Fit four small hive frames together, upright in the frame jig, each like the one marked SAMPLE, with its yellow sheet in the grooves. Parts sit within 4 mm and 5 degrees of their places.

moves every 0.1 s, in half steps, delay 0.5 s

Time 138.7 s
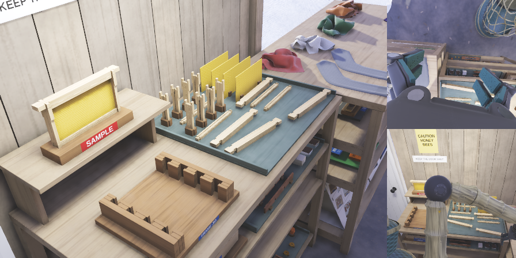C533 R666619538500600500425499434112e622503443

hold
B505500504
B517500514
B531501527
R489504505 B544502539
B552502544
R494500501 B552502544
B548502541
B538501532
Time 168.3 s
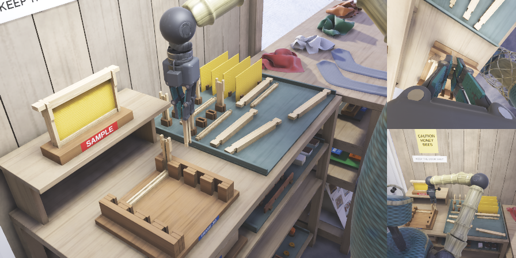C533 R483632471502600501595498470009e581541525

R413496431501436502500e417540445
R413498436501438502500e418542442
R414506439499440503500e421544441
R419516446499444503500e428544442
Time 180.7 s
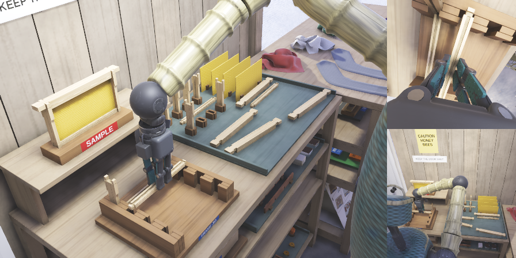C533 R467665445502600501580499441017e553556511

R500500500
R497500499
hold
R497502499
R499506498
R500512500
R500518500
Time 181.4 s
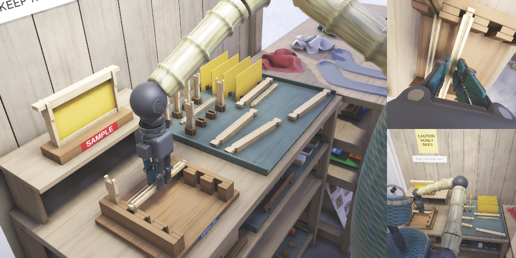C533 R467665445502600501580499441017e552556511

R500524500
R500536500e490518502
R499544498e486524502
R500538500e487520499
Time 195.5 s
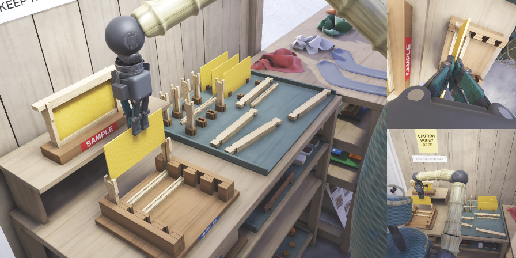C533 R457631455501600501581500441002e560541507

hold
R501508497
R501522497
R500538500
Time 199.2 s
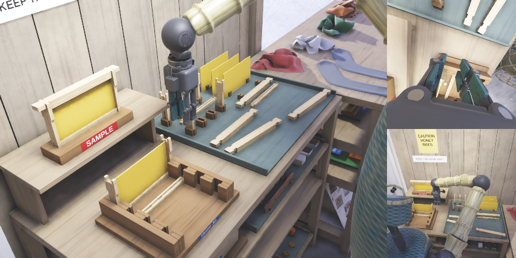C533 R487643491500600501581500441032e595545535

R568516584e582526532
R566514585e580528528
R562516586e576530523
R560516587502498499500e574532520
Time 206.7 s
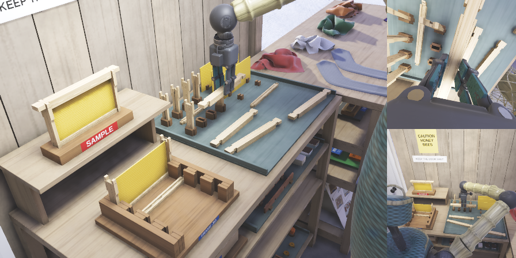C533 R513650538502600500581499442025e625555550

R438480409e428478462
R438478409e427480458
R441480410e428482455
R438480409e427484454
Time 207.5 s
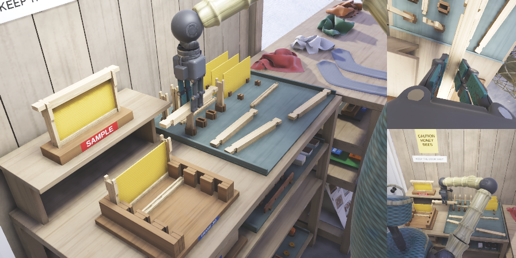C533 R486641499502600500581499442025e592545533

R438488409e430496441
R440494413e432502440
R445504419e436508445
R461522441e450514461
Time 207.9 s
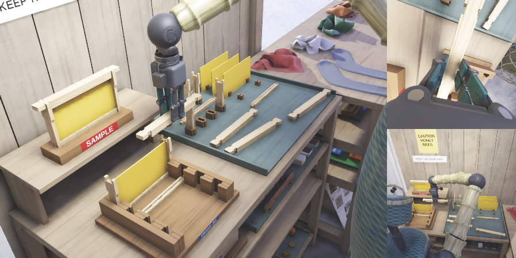C533 R473637479501600500581499442025e576542522

R479536468e468516481
R491536491498502501500
R497526499
R500516500
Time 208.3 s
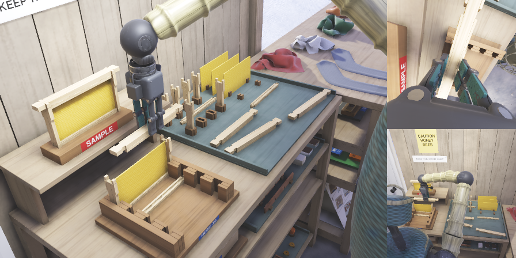C533 R460635460502600501581499442025e561542509

hold
R502502499
R500500500
hold
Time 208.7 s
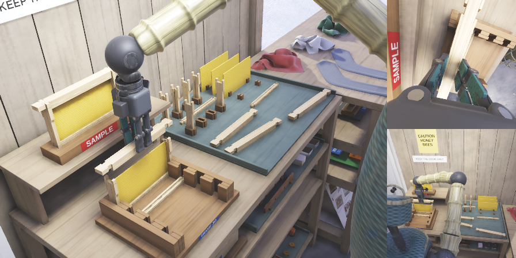C533 R455642454501600500581499441025e556545506

hold
hold
hold
R503500501
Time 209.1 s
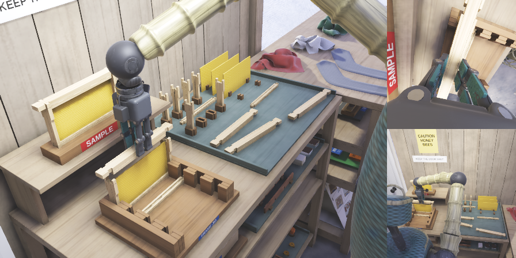C533 R455644453501600500581499441025e555546506

hold
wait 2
R500504500
R503506501
R503510501
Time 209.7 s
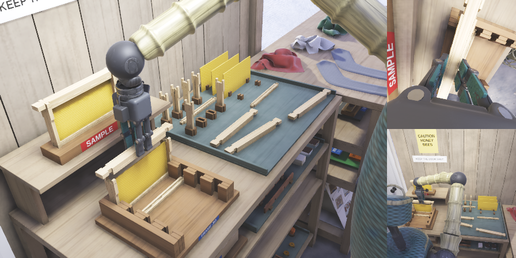C533 R455644454501600500581499441025e556546506

R500512500
R499516498
R500518500
R500518500
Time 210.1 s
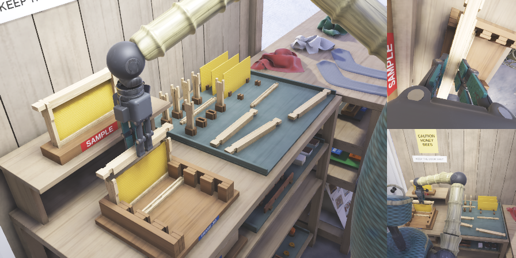C533 R456645454501600500581499441025e556546506

R502518499
R502516499e495510504
R500514500e497510503
R500508500e498506501
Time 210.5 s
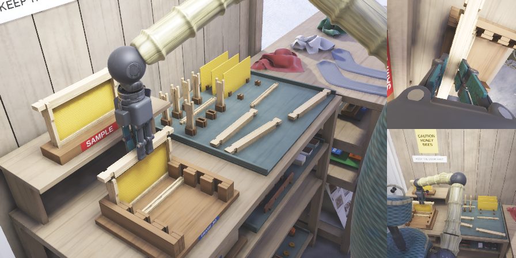C533 R456648454501600500581499441025e555547506

Re498502501
hold
hold
R500502500500500500519
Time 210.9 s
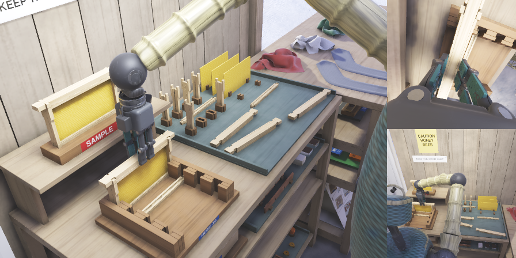C533 R456651454501600500581499441025e554549507

hold
hold
hold
hold
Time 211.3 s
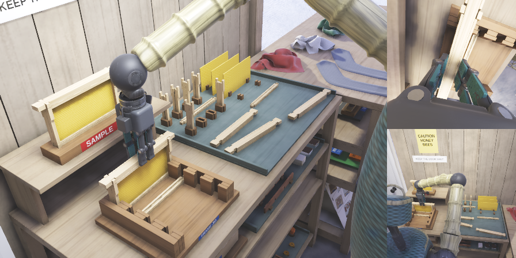C533 R456651454501600500581499441025e554549507

R499488498
R503474501
R514460516
R529456535e543480527
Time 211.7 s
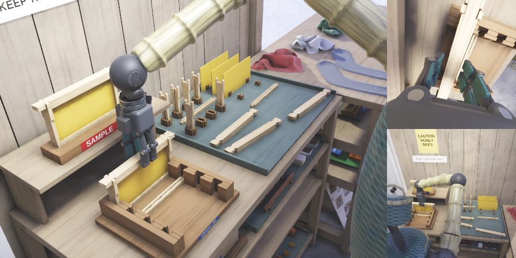C533 R456652454501600500581499441045e554549507

R546470559e557484545
R558488577500500500493e569490557
R566502585e572494560
R567506586e574498559
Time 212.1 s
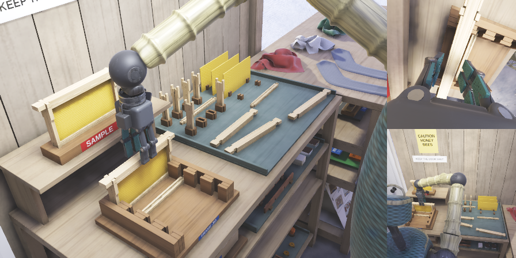C533 R457647455501600500581499441045e556546507

R566508585e573502555
R567510586e576506554
R566510585e575508550
R567510586e578510549
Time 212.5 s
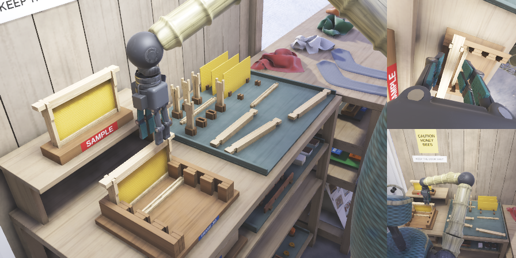C533 R468643471500600500581500441038e571544519

R567508586e577510545
R567510586e578514542
R566510585e579516540
R567510586e579518535
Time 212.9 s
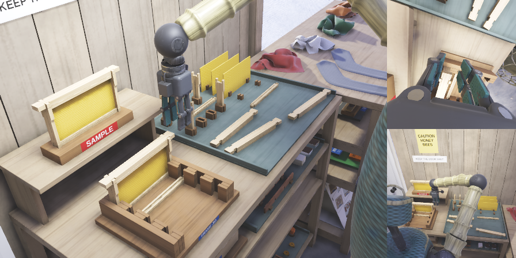C533 R483645489501600500581499441038e587545531

R565508587e580518532
R567510586e579522531
R566510585e580524528
R566508585e579526524
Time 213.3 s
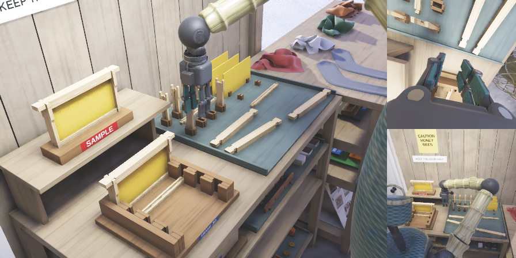C533 R497648508501600500581499441038e605548541

R566508585502498499500e577526521
R566508585e576528519
R565510587e573530516
R564508585e569530513
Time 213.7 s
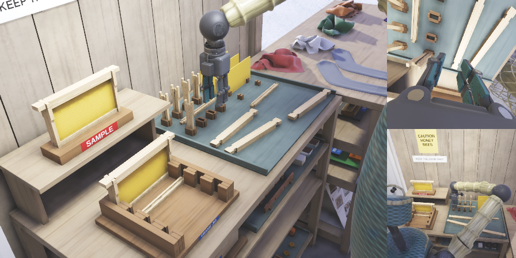C533 R512650527501600499581499441038e623553548

R564508585e570530511
R566508585e565532508
R566510585e563530505
R564510585504500498500e559532505
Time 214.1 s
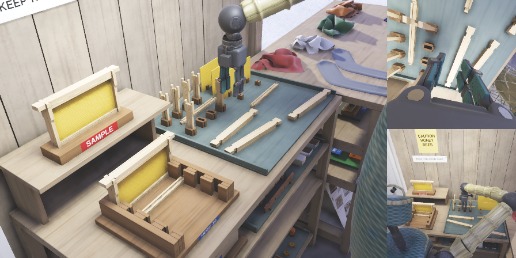C533 R526652546501600499581499442038e641559552

R564512585e554534504
R566516585e552536503
R564522581e546536501
R558528577e538532501
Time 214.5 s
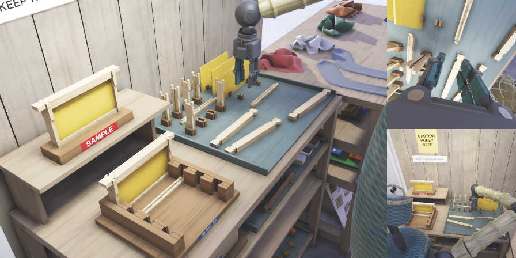C533 R541654565501600499581499442038e656566554

R544534559e523528503
R526538534e509520505
R511536515e500514504
R502526504e495510504
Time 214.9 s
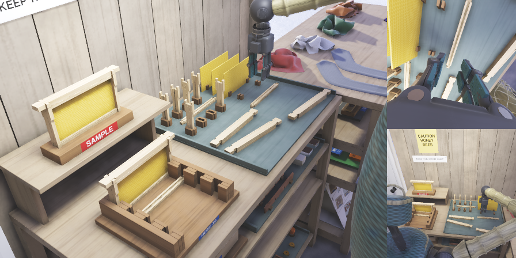C533 R555658583501600499581499442038e668574555

R499514498
R499506498
hold
hold
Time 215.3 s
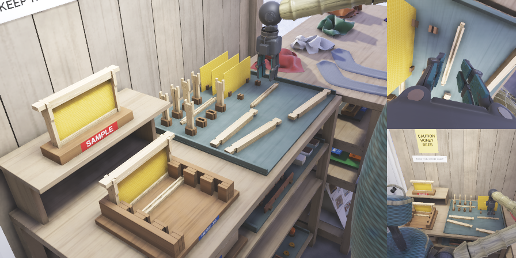C533 R561666592502600500581498442038e672579556

hold
hold
hold
R498498496
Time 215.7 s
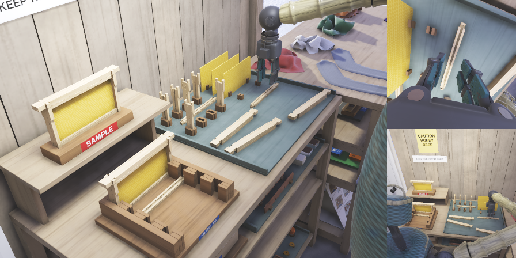C533 R562668592502600500581499442038e672580556

hold
R498498496
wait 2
R499506498
R499516498
R499530498499502498500
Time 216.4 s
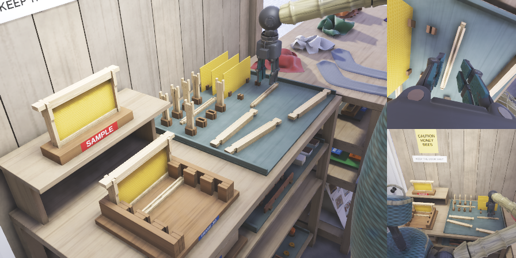C533 R561668592502600500581499442038e671580556

R499542498
R499546498
R499540498
R499530498
R499520498
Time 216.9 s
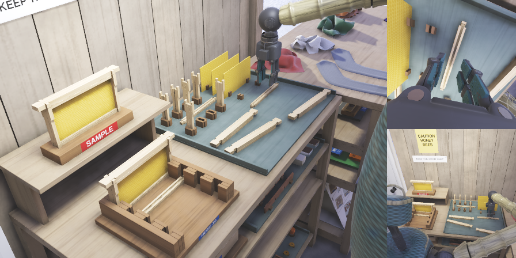C533 R561671592502600500581499442038e670580557

R499510498
hold
hold
R499498498501500502462
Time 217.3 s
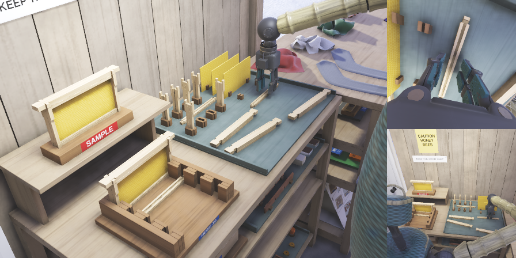C533 R561680592503600500581498441038e668582558

Re504506500
hold
hold
hold
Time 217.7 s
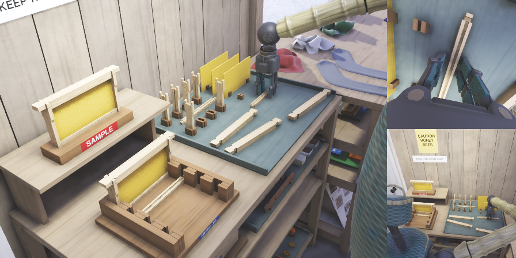C533 R561682592503600500581498441038e667582558

hold
R499486498
R497472493
R486454473
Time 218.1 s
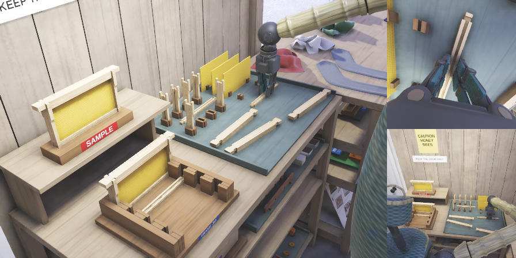C533 R561682592502600500581498441017e668583558

R474442450e496478495
R462446429e485474496
R455458413499500498500e474470496
R452470405e462468497
R448478403e460468498
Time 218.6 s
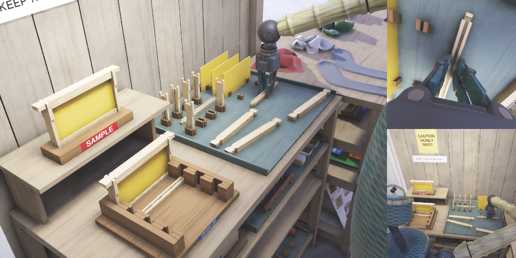C533 R561679591502600500581499441017e669581557

R448482403e455470498
R448486403e448468497
R448490403e443466495
R448490403e438468493
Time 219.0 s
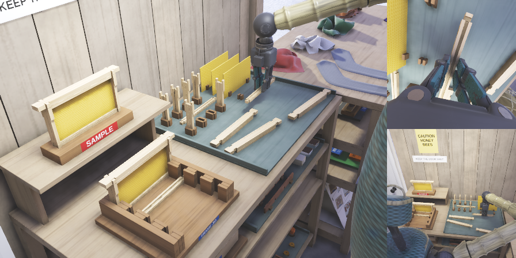C533 R552668575502600501581499441017e664574556

R447488401e435468492
R448488403e432468489
R447488401e428466486
R449490400e426470485
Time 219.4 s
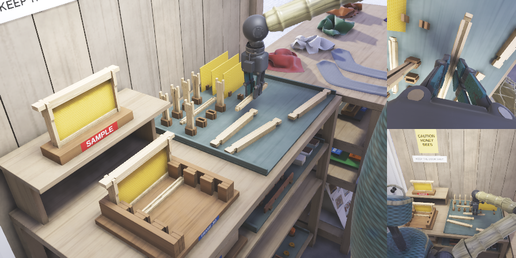C533 R541665554503600501581499441017e652567555

R447490401e421470480
R448490403e420470476
R448488403e421472474
R448488403e419474470
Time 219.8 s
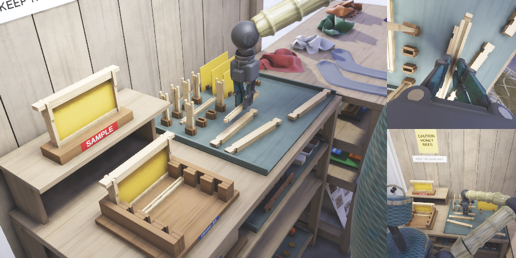C533 R530662533502600501581499441017e637559552

R448490403e417476466
R446490403e418478464
R446490403e417480460
R449490404e420480457
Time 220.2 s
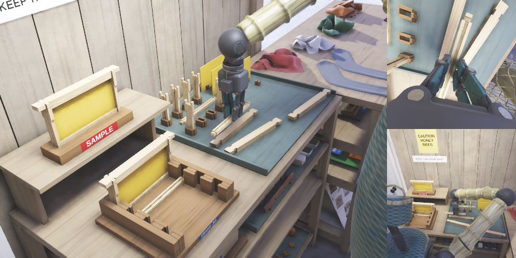C533 R519660512503600502581499441017e619552547

R448488403e418482453
R448488403e419484450
R448490403e419488446
R448492403e423490444
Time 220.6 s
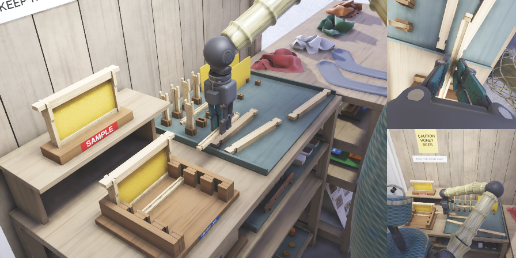C533 R508658491502600502581499441017e601547539

R448494403e424494442
R448496403e425496439
R451504408e428502440
R455514417e432508445
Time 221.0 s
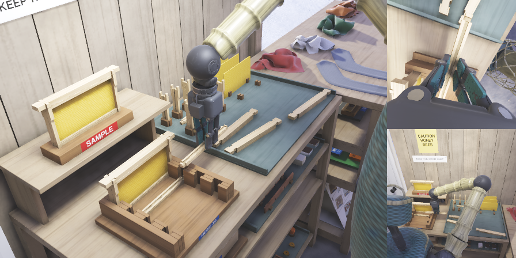C533 R497656470502600502581499441017e583543527

R470530441e445514459
R483538466e464518477
R493534488e479516492
R499526498e488512499
